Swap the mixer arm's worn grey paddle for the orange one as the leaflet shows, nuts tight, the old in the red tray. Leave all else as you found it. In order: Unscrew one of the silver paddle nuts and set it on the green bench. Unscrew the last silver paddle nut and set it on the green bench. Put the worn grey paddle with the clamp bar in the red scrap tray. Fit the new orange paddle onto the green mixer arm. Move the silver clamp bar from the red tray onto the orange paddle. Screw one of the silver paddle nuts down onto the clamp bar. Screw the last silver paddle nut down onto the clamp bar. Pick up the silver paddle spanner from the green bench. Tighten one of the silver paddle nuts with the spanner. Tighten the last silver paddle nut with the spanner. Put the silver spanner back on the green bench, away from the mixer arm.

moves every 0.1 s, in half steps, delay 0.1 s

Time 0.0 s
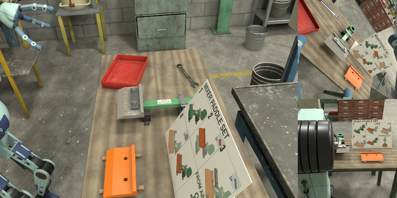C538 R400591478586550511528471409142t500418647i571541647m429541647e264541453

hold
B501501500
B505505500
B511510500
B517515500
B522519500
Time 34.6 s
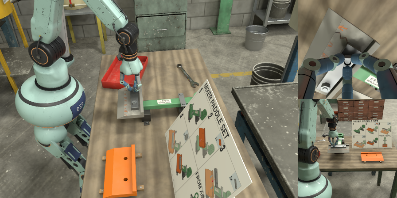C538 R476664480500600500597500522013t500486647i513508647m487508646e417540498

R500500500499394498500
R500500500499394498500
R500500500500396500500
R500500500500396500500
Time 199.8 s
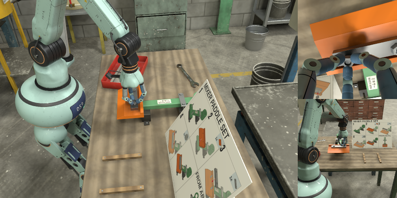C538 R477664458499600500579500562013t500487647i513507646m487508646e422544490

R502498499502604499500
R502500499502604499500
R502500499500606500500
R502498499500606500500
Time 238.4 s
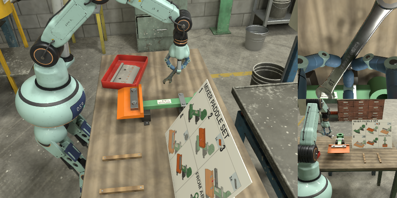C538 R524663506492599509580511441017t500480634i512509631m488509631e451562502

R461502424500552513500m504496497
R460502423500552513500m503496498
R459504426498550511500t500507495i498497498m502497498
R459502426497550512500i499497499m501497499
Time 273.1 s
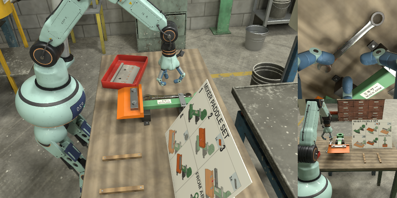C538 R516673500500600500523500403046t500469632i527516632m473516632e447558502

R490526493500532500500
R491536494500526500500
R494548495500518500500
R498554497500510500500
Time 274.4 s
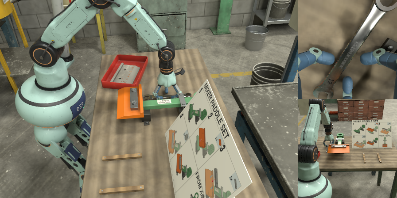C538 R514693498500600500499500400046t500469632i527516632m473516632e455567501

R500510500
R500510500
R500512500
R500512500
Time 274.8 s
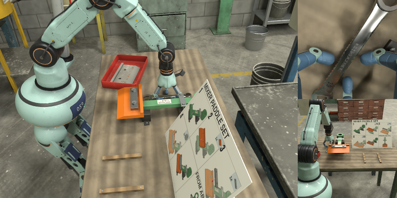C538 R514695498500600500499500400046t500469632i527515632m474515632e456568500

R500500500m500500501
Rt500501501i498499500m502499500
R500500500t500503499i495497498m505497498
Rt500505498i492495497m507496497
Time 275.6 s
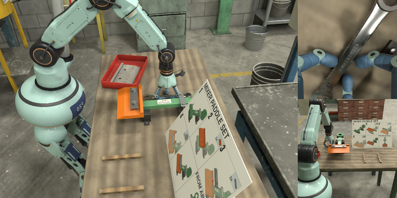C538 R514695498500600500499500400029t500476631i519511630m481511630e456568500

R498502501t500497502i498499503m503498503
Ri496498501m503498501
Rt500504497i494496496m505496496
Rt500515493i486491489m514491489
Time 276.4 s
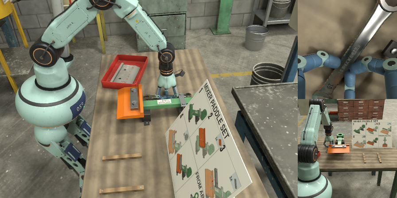C538 R514695498500600500499500400014t500479631i507509628m492509628e456568501

Ri487488488
R499500498t500514492i491489490m510489490
R499492498t500512494i493491493m507491493
R500484500t500511495i495492494m505492494
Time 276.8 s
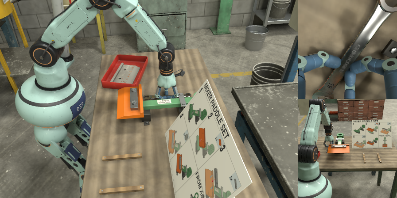C538 R514694498500600500499500400013t500480632i507509629m492509629e456568500

R500476500t500508496i498494496m502494496
R503472500t500505497i501497500m499497500
R500482500t500503498i504499502m496499502
R500494500
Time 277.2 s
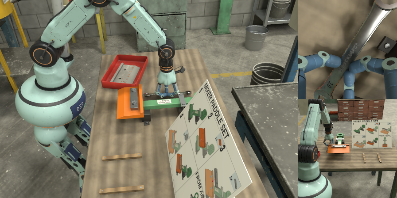C538 R514690498500600500499500400012t500480633i508508629m492508629e454565501

hold
Ri502498500
R502498503500496500500
R509498516500484500500m499498500
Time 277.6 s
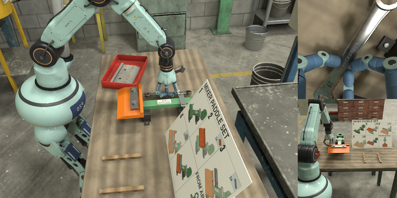C538 R514690499500600500500500400015t500479634i510508630m490508630e454565501

R518498527500472500500
R525496536500462500500
R528496541500456500500
R531496544499454498500
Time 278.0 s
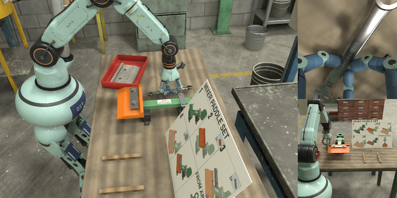C538 R518689504500600500522500402015t500479634i510508630m490508630e455567503

R531496544500454500500
R529496546502454499500
R530496543502452499500
R530496543500452500500
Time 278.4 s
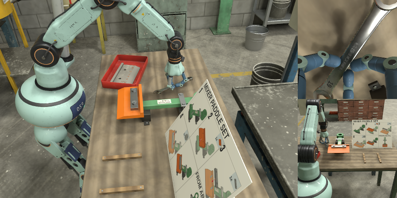C538 R525689515500600500558500419015t500479634i510508630m490508630e459571509

R530496543500454500500
R527500542502456499500
R527500540502454499500
R526500538499454498500
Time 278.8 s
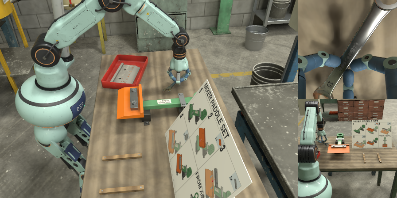C538 R531688523500600500580500440015t500479634i510508630m490508630e461575512

R526500538499452498500
R524502539502454499500
R525500536502454499500
R526500538500454500500
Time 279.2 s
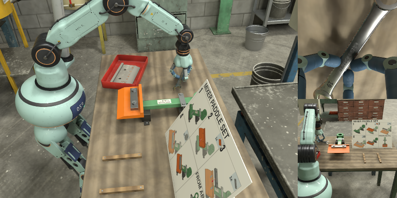C538 R537689532500600500597500475015t500479634i510508630m490508630e465581518

R526500538500454500500
R525502536500454500500
R524502535500454500500
R524500535502456499500
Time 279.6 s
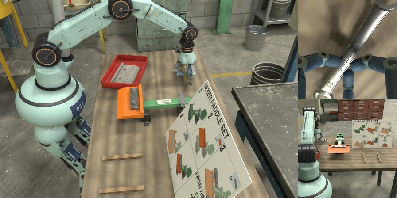C538 R542689539500600500600500506015t500479634i510508630m490508630e467586521

R520504530500462497500
R513514520499476498500
R504520509500490500500
R501514502
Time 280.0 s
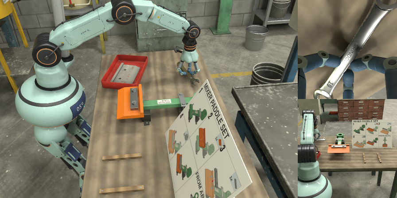C538 R546692545500600500596500529015t500479634i510508630m490508630e470594525

hold
R500498500
hold
R500500500
R500504500
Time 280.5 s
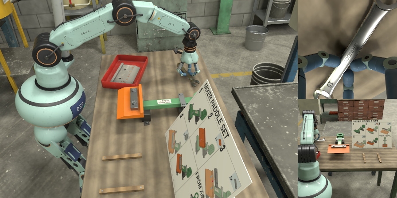C538 R546692545500600500596500529015t500479634i510508630m490508630e470594524

R500508500
R500508500
R500508500
R500498500
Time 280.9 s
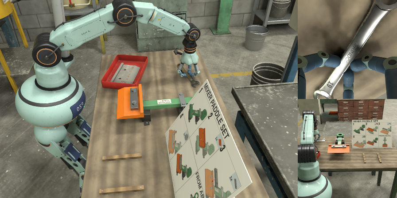C538 R546694545500600500596500529016t500479633i510508630m490509630e470595525

hold
hold
hold
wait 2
R500500500i501498500m499498500
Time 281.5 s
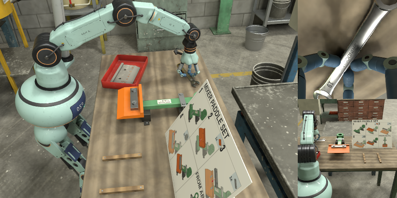C538 R546693545500600500596500529016t500479633i511508630m489508630e470595525

Rt500500499i505501501m495501501
Rt500494501i511504502m489504502
Rt500492500i513506502m486506502
Rt500493500i511505501
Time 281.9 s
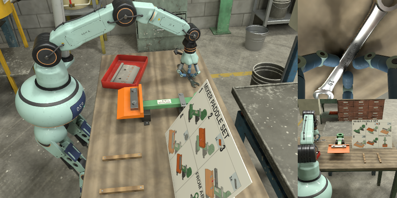C538 R546693545500600500596500529027t500476634i517510632m483511632e470595525

Rt500497499i506503501
R500496500
R500486500
R500472500
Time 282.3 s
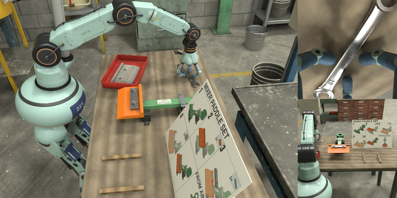C538 R546693545500600500596500529042t500471633i525514633m475515632e470595525

R500456500
R497440500
R489426498500500497500
R476414495502500489500
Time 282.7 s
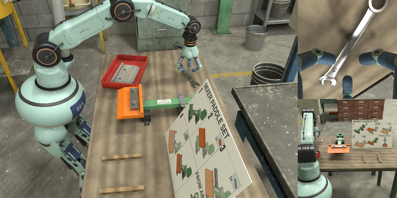C538 R546682545501600500596499529042t500471633i525514633m475515632e468590524

R453412488503500480500
R432410483505500474500
R421412482507500470500
R420414480507500470500
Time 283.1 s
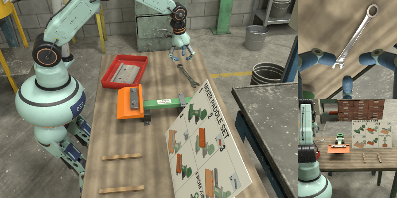C538 R535663542518598504594482529042t500471633i525514633m475515632e453566520

R424422482507500472500
R434432485505500476500
R448446487504500482500
R467464492503500488500
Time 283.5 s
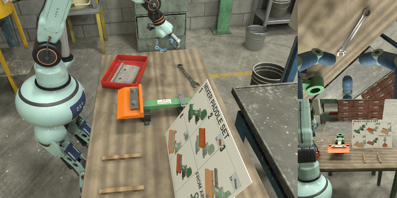C538 R520647539538592508588461528042t500471633i525514633m475515632e428545513

R485482496
hold
hold
hold
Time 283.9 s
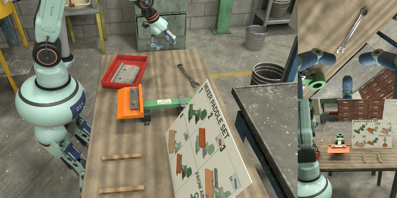C538 R517643538541591509586458527042t500471633i525514633m475515632e421541511

hold
hold
hold
hold
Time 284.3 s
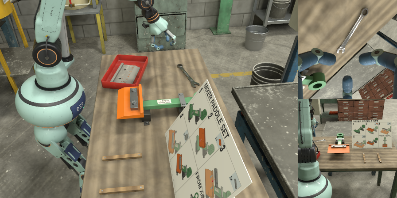C538 R517643538541591509586458527042t500471633i525514633m475515632e421541511

hold
hold
hold
hold
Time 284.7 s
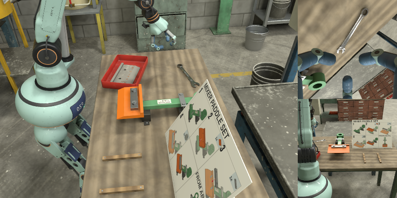C538 R517643538541591509586458527042t500471633i525514633m475515632e421541511

done
